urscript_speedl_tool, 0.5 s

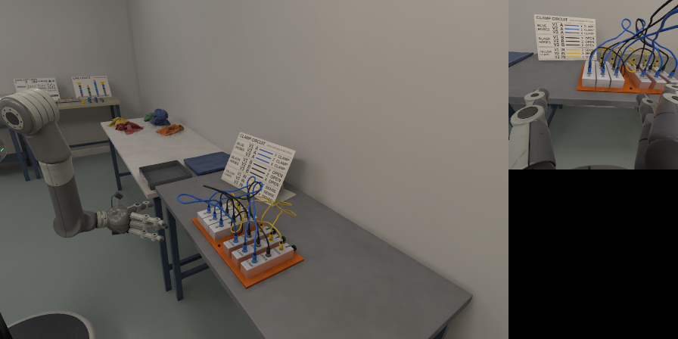R -373 634 959, 82 21 53, 54 0 -84, 152, tips 0 -93 176, 30 122 160, 0 91 178, -30 125 157. Base. Camera 1619, 1 41 91, 100 -3 0

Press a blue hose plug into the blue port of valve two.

halt
